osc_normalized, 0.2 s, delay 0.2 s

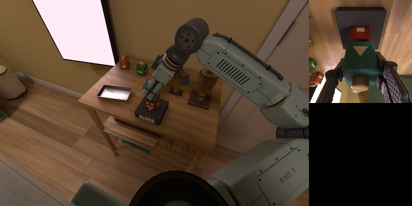R 573 204 144, -1 46 -89, -100 -3 0, 49. Base. Camera 227 33 505, 60 27 -75, 42 -91 0

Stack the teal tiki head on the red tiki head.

[-0.003, 0.001, -0.007, 0.000, 0.000, 0.000, 0.34, 0.000, 0.000, 0.000]
